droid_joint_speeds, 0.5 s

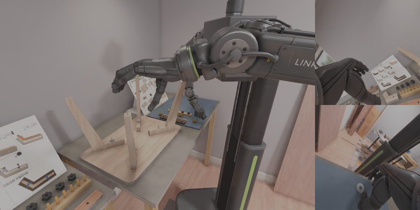R joints 32 75 -122 102 119 -19 -142, 21 -338 30, -1 2 -100, -58 81 2, 21, tips 13 16 91, 14 63 92, 6 37 62, -8 34 55, -18 32 50. L joints 110 114 -106 128 91 -29 -6, 418 381 479, 50 -15 -85, -81 26 -52, 67, tips 12 1 105, 17 -79 106, 3 -79 105, -11 -79 102, -23 -80 90. Torso joints 897. Base. Camera 394 726 605, -6 -92 -39, -100 7 -1

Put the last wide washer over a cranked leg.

[-0.08, -0.06, 0.06, -0.09, 0.11, 0.01, -0.11, 0.74, 0.000, 0.000, 0.000, 0.000, 0.000, 0.000, 0.000, 0.000, 0.000, 0.000, 0.000, 0.000, 0.000, 0.000, 0.000, 0.00, 0.00, 0.00, 0.00, 0.00, 0.00, 0.00, 0.17, 0.000, 0.000, 0.000, 0.000, 0.000, 0.000, 0.000, 0.000, 0.000, 0.000, 0.000, 0.000, 0.000, 0.000, 0.000, 0.000, 0.000, 0.000, 0.000]
